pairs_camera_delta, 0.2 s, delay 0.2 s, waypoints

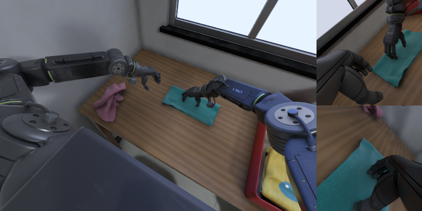R 168 -15 727, 1 54 84, -86 -43 29, 59, tips 12 3 105, 18 75 105, 3 75 105, -11 76 102, -23 75 92. L -25 -93 632, 21 59 78, -80 56 -21, 44, tips 13 -11 105, 18 -67 105, 3 -67 105, -11 -68 102, -23 -70 92. Base. Head 30 56. Camera 616, 0 -56 -83

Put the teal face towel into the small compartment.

R: position x=+1 y=+3 z=+5 rotation rx=+0.3 ry=+0.2 rz=+0.1 grip=+1 thumb thumb_x=+0 thumb_y=+1 thumb_z=+0 index index_x=+0 index_y=-1 index_z=+0 middle middle_x=+0 middle_y=-1 middle_z=+0 ring ring_x=+0 ring_y=-1 ring_z=+0 little little_x=-1 little_y=+3 little_z=-1 | L: position x=+0 y=+0 z=+1 rotation rx=+0.3 ry=+0.2 rz=-0.2 grip=+1 thumb thumb_x=+0 thumb_y=+0 thumb_z=+0 index index_x=+0 index_y=+1 index_z=+0 middle middle_x=+0 middle_y=+0 middle_z=+0 ring ring_x=+0 ring_y=+1 ring_z=+0 little little_x=+0 little_y=+1 little_z=+0 | base forward=+0 left=+1 turn_left=+0.0
